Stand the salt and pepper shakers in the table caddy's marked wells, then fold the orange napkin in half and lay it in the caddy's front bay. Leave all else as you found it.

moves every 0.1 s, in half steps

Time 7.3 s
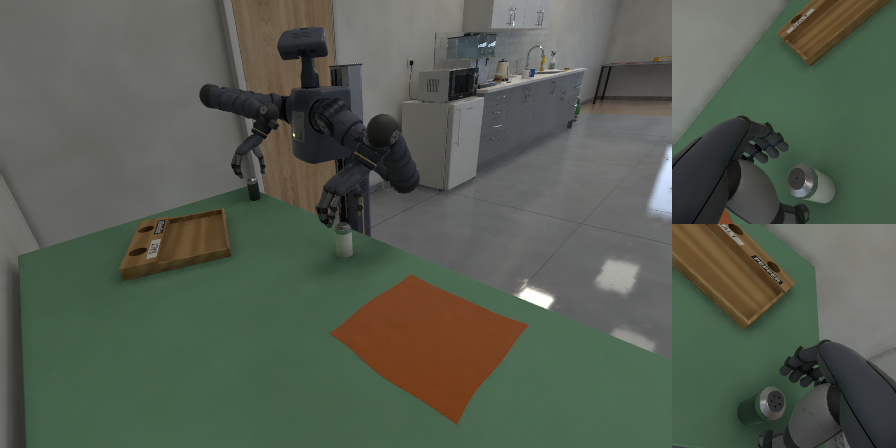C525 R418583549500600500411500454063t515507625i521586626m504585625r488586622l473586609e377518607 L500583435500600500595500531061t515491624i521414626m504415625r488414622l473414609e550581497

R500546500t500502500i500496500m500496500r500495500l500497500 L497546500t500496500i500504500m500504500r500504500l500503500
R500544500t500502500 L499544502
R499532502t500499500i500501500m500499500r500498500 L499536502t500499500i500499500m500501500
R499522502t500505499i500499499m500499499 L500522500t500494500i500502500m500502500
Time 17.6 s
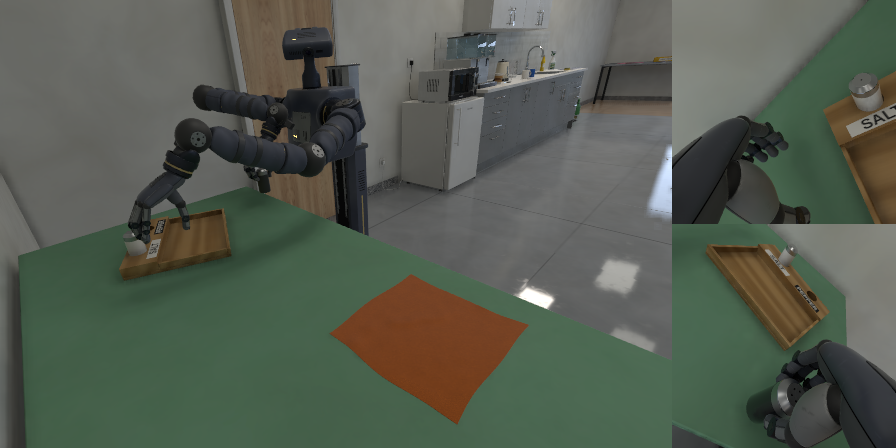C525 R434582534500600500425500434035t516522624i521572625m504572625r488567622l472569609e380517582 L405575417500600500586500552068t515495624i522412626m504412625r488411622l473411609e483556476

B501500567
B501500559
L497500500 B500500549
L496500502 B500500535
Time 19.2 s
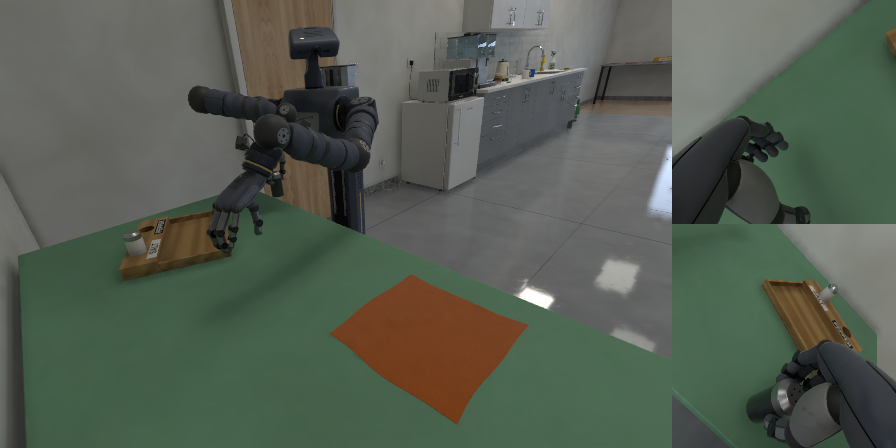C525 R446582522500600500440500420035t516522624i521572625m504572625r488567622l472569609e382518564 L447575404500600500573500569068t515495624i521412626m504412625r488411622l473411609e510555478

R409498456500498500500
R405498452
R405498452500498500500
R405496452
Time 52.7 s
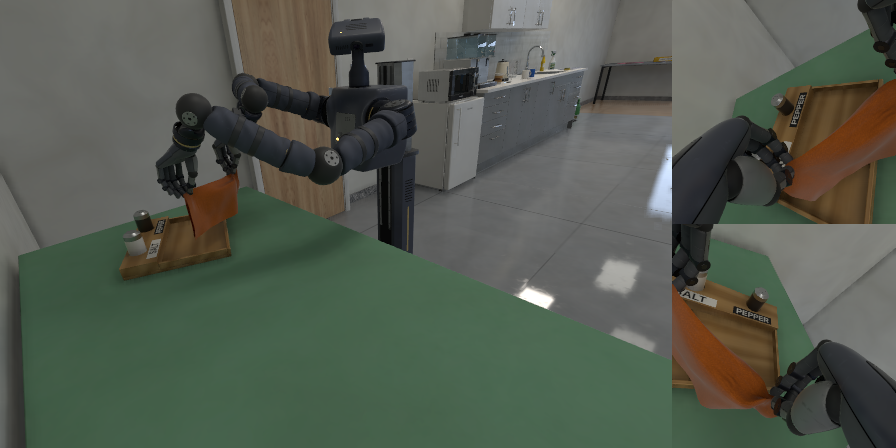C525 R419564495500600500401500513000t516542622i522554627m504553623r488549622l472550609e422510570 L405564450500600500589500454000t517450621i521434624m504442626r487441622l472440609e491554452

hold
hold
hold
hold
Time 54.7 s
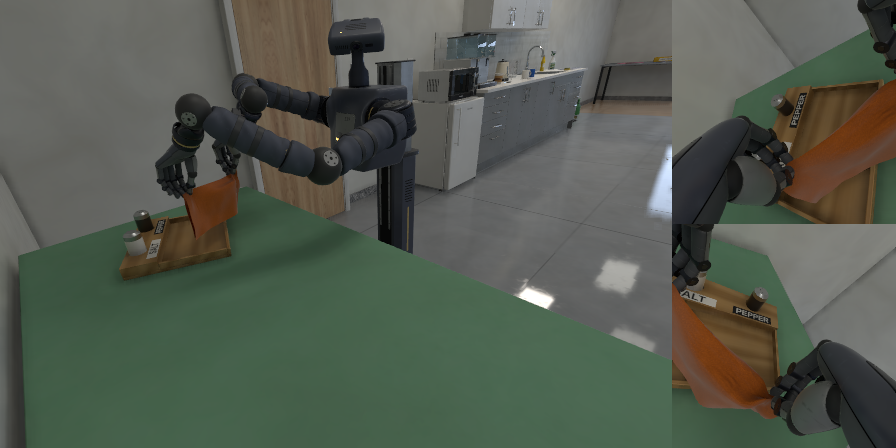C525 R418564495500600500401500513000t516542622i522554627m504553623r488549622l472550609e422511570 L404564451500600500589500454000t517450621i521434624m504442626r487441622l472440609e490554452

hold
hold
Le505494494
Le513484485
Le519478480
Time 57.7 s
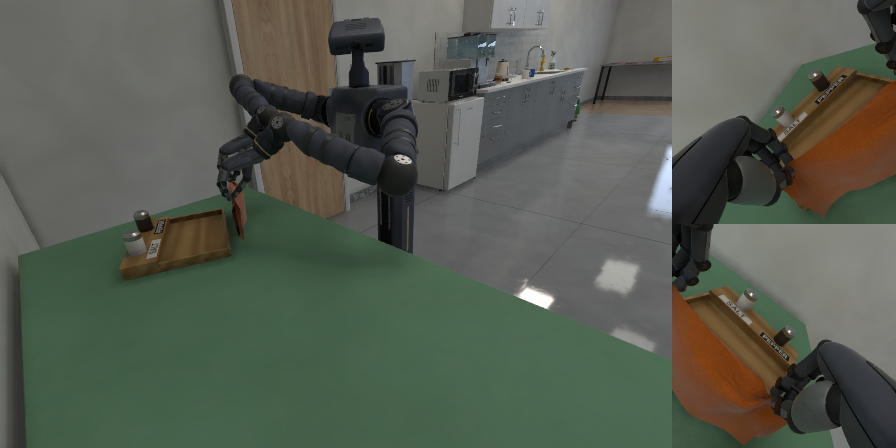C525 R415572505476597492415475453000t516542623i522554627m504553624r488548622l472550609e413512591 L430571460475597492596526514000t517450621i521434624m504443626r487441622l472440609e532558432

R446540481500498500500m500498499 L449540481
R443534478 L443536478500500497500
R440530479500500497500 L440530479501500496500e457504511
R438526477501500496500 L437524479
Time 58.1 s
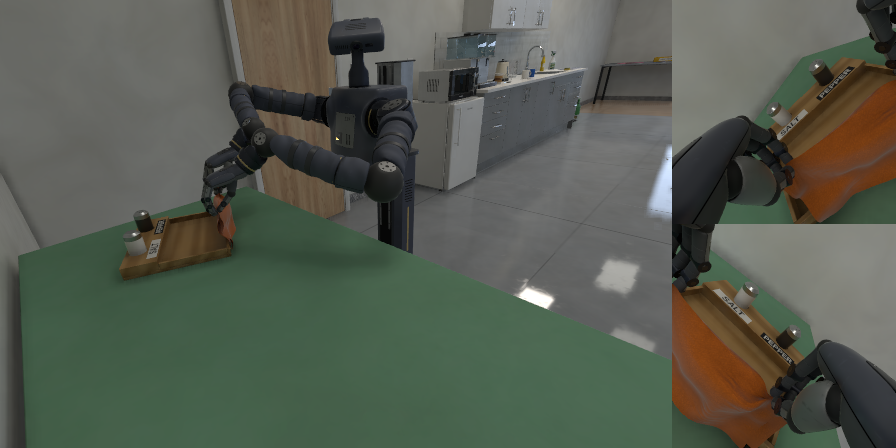C525 R403580501476597492416475452000t516542623i522554627m504553624r488547622l472549609e411518591 L419580456477597492596524515000t517450621i521434624m504443626r487441622l472440609e524561435

R437522479501500496500 L437522476501500496500
R440522479501500496500 L438520477501500496500
R443520478501500496500 L443520478501500496500
R449520481501500496500 L450520482501500496500
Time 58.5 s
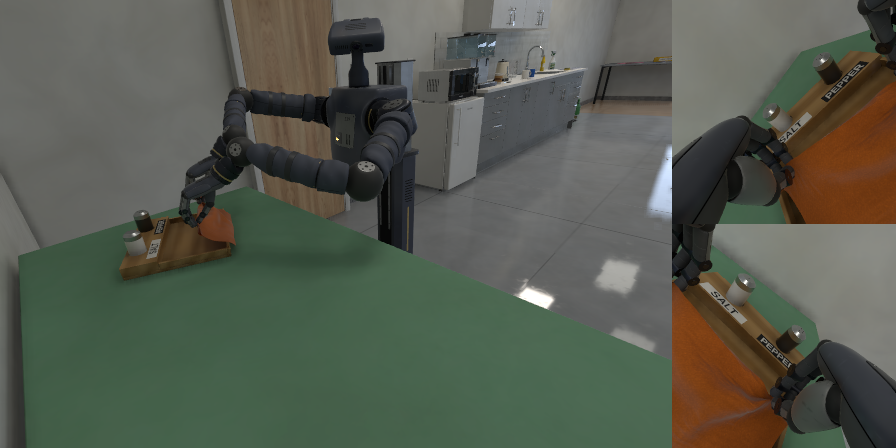C525 R388586496480598494415480451000t516543623i522554627m504553624r488547622l472549609e410523589 L404585451481598493597520515000t517450621i521434624m504443626r487441622l472440609e513561439

R456518484500500497500 L456518484
R460520485500500497500 L460518485501500498500
R463520485501500496500 L463520485501500496500
R463520485501500496500 L462520486501500496500
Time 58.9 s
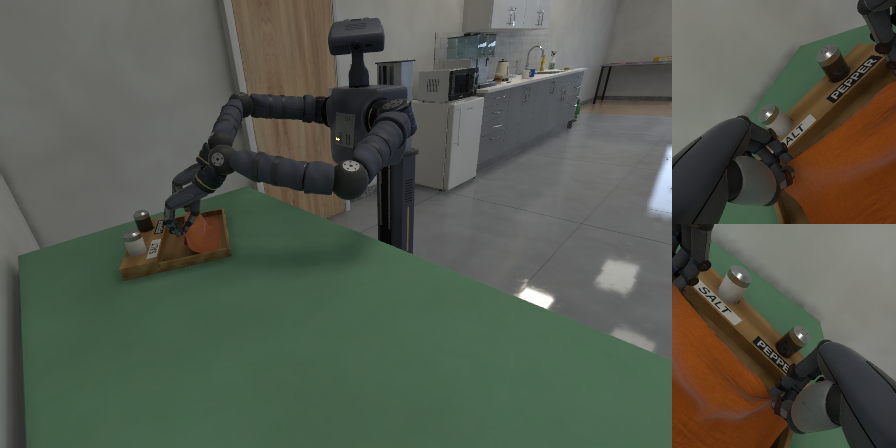C525 R379590492484598494414483451000t516543623i522554627m504553624r488547622l472549609e410527586 L395590448484598494597517515000t517450621i521434624m504443626r487441622l472440609e505561443

R465520486501500496500 L463520488
R466522487 L466522487501498498500
R469524490501500498500 L471524489501498498500
R481526495501500498500 L482526493500500497500
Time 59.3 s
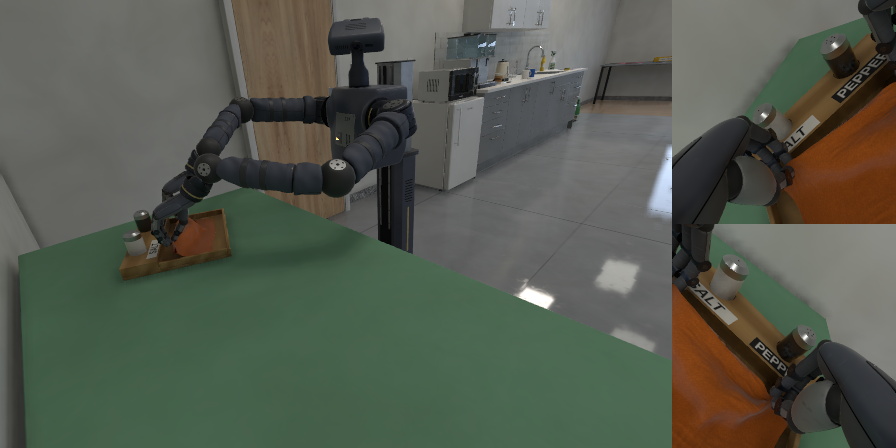C525 R372595490486599495414486451000t516543623i522554627m504553624r488547622l472549609e411531582 L388595446486599495598515516000t517450621i521434624m504443626r487441622l472440609e497561448

R494526498 L493526496
R502520501 L502522501
R504512501 L506514502
R504506501
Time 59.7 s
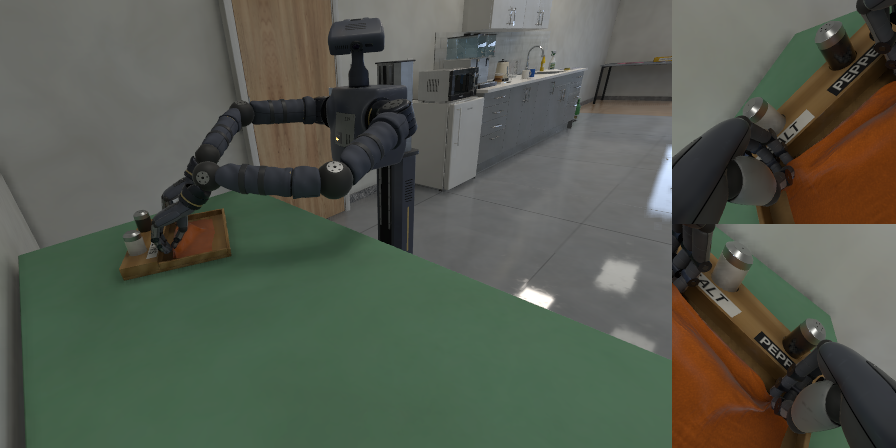C525 R371600490487599496414486451000t516543623i522554627m504553624r488547622l472549609e411534581 L387599445487599495598514516000t517450621i521434624m504443626r487441622l472440609e497563449

hold
hold
Ri498485494
R502500501t501508497i498491497m500501500r499504500l499504500 Lt499499499i500504499m500503498r500499500l500499500
Rt500496500i499505500m500507501r499510500l499512500 Lt498511502i500503500m500497499r500496500l500496500
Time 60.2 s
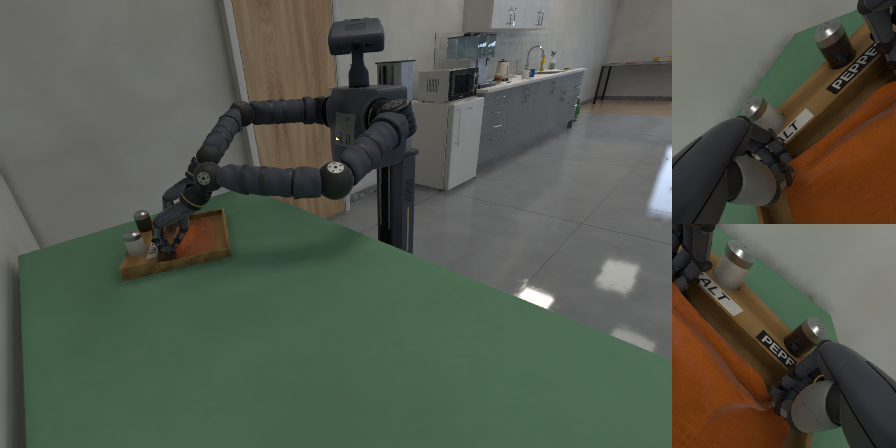C525 R372600490487599495414486451000t515542623i522555627m504554624r487549622l472551609e411534582 L387599445487599495598514516000t517451621i521435624m504443625r487441622l472439609e497563449

Rt500488501i499508498m500511501r500514501l499515501 Lt498519504i500502501m500493500r500494500l500494500
Rt500486502i500510499m500510501r501510500l500510500 Lt498519503i500500501
Ri500508499m500505500r500508500l501507499 Lt499511502
Rt500496500i500503500
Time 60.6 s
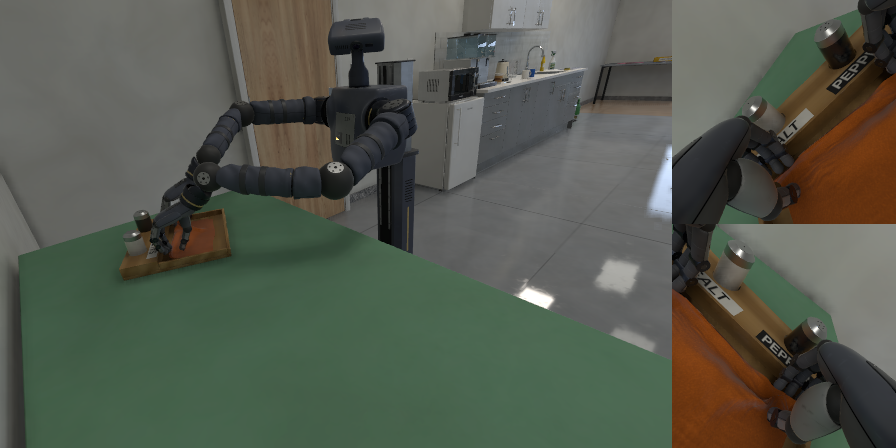C525 R372600490486599495414486451020t515529625i521564625m504564625r487563622l472565609e411534582 L387599445487599495598514516019t515470624i521436625m504436625r487435622l472434609e497563449

Rr500503500
R500498500
R502492501 L503492503
R504480501 L506482502
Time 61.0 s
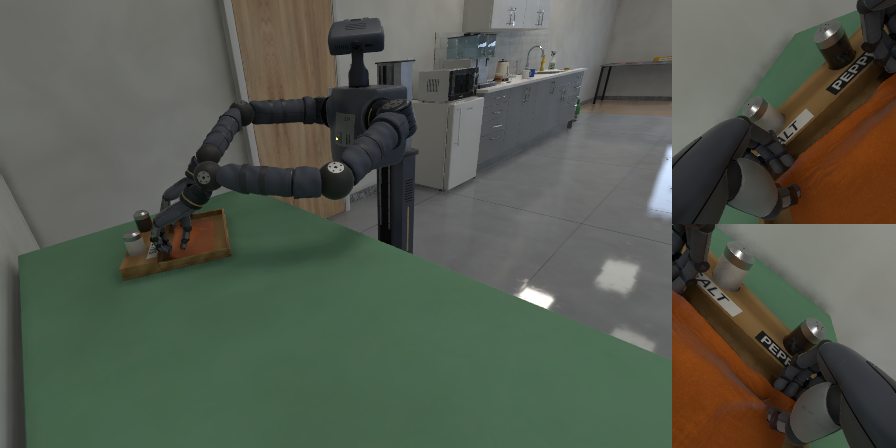C525 R372599490486599495414486451020t515529624i521564625m504564625r488565622l472567609e411533582 L387599446487599495598514516020t515471625i521436625m504436626r487435622l472433609e497563449

R510464503 L510464503
R516450508t500495500i500505500m500505500r500505500l500505500 L517450504t500503500i500496500m500496500r500496500l501496500e513474482
R526440519t500487500i500514500m500514500r500514500l501512500 L532438503t500512500i500488500m500488500r500490500l500488500
R537436531t500479501i500521500m500517501r500521500l499520501 L548436501501500498500t500520500i500480500m500484500r500483500l499480500
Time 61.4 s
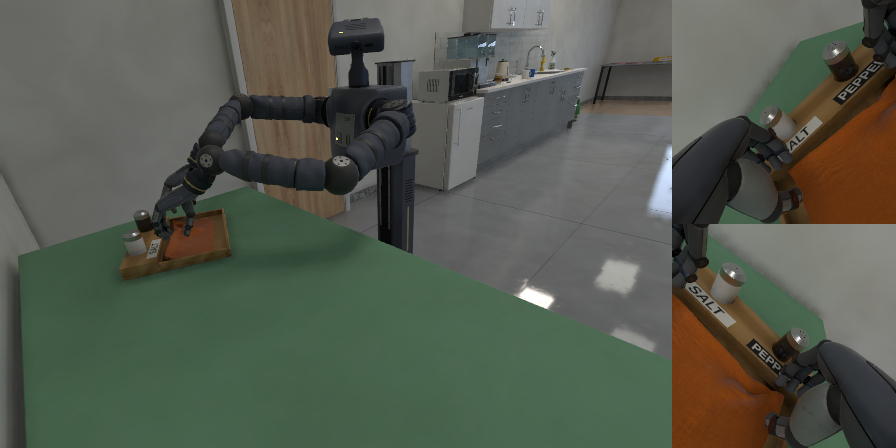C525 R376588492486599495414486451038t515521624i521574626m504574625r488574622l472576609e410527585 L393588446487599495598514516035t515478625i521428625m504428626r487428622l472425610e500559445

R547436544t500475500i500525500m500520501r500519501l500521499 L564434498t500525499i500476500m500480500r500478500l499478498
R555436553t500477501i500525500m500523501r500525499l500519495 L576436496t500526499i500475500m500475500r501478501l500479495
R556440554t500480498i500517499m500524499r500518499l501515493 L579440496t501522498i500481499m500475499r500476499l501484494
R552446551t500488498i500509498m500516499r500512499l500510495 L573446496i500490499l501489495
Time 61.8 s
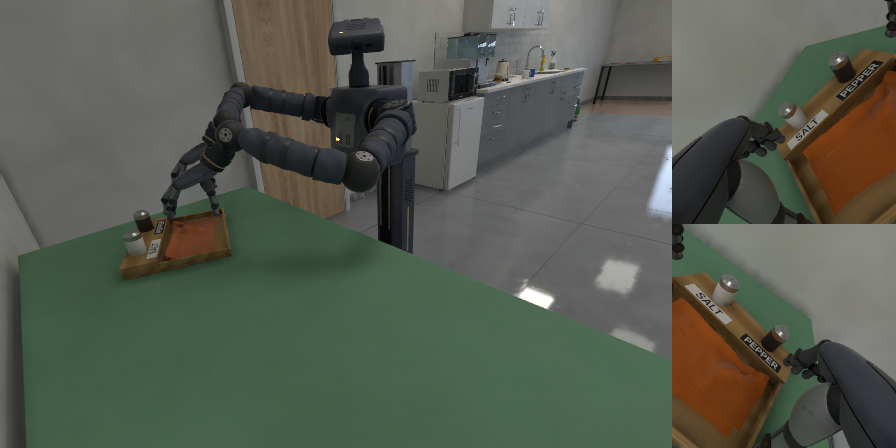C525 R388575503486599495414485451096t515491624i521601626m504603626r488602622l473599605e410518596 L408574445487599495598514516096t515509624i521398625m504398625r487398622l472399604e512555438

R539460538i500504499r500507500l500507496 L554458498i500494499r500491499
R525474526r500504500e505476522 L534474497m500498500
R511488512 L514488499
L504496498
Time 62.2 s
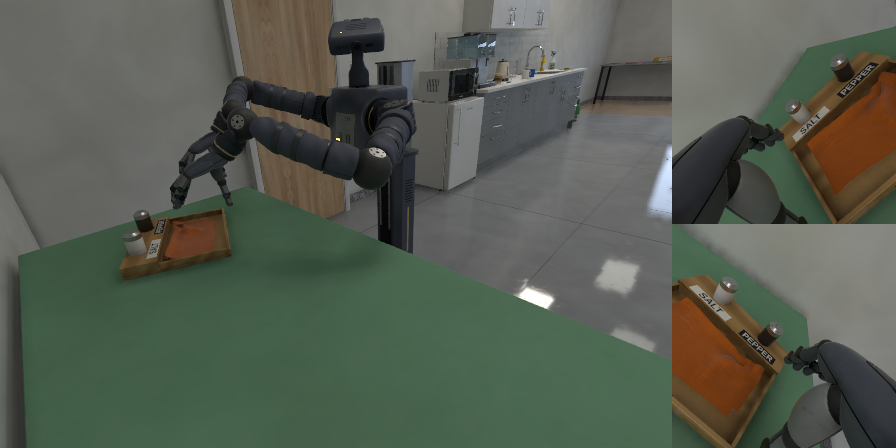C525 R393570508486599495414486451096t515488623i521606624m504606625r487607622l473602604e411513602 L415569444487599495598514516096t515512623i521396625m504393625r488393622l472396602e518553435

hold
hold
hold
hold
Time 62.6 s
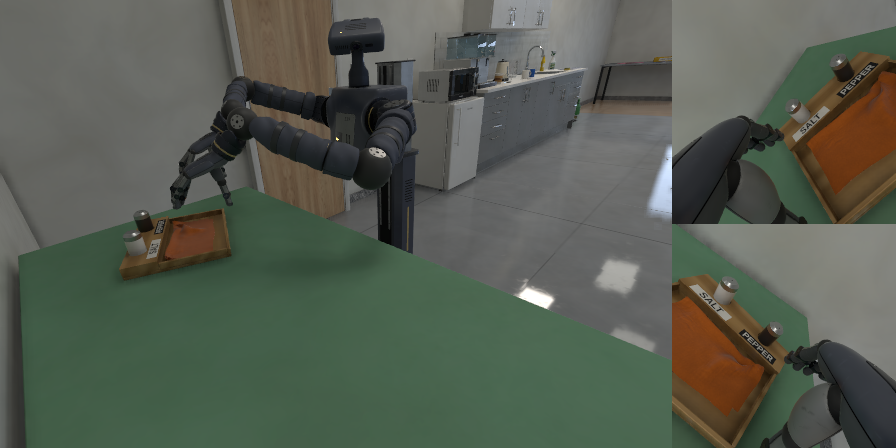C525 R392570507486599495414486451096t515488623i521606624m504606625r487607622l473602604e411513602 L415569444487599495598514516096t515512623i521396625m504393625r488393622l472396602e518553435

hold
hold
hold
hold
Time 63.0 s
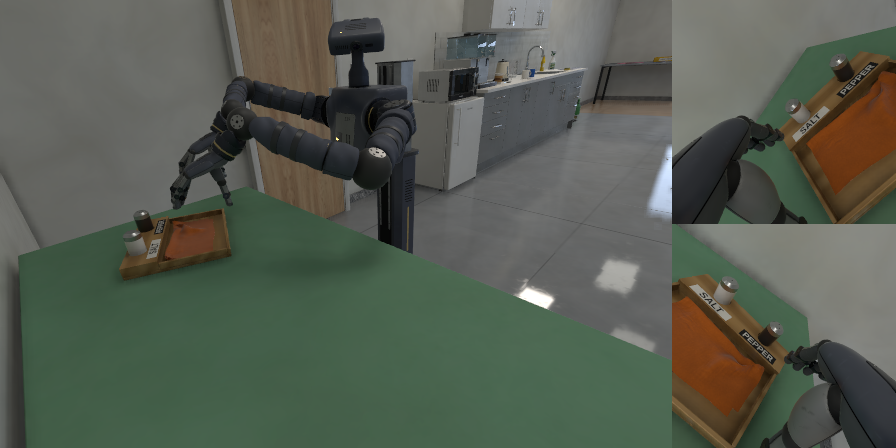C525 R392570507487599495414486451096t515488623i521606624m504606625r487607622l473602604e411513602 L415569444487599495598514516096t515512623i521396625m504393625r488393622l472396602e518553435

hold
hold
hold
hold
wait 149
done
